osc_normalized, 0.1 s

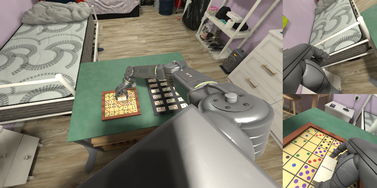R 508 -151 761, -34 16 -93, 40 92 1, 38, tips 13 5 104, 12 73 105, 5 38 52, -9 36 47, -18 35 42. L 434 365 1134, 0 0 -100, -100 0 0, 81, tips 13 10 103, 18 -89 104, 3 -90 105, -11 -90 102, -24 -88 86. Base. Head -35 57. Camera 111 -39 1417, 45 -31 -84, -57 -82 0

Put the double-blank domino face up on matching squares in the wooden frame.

[0.000, 0.000, 0.000, 0.000, 0.000, 0.000, 0.02, 0.000, 0.000, 0.000, 0.000, 0.000, 0.000, 0.000, 0.000, 0.000, 0.000, 0.000, 0.000, 0.000, 0.000, 0.000, 0.000, 0.000, 0.000, 0.000, 0.000, 0.000, -1.00, 0.000, 0.000, 0.000, 0.000, 0.000, 0.000, 0.000, 0.000, 0.000, 0.000, 0.000, 0.000, 0.000, 0.000, 0.000, 0.000, 0.000, 0.000, 0.000, 0.000]
